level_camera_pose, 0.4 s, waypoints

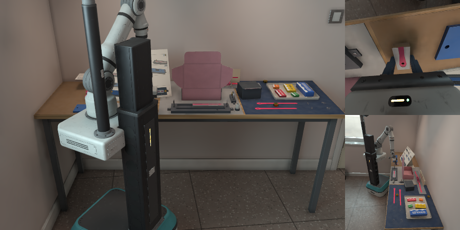R -150 818 1751, 2 95 32, -100 0 6, 40. Base. Camera 839, -1 45 89, 100 1 0
R463705688502595532400500506040 B500500500

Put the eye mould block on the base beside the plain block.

R462698688501595532400500505030
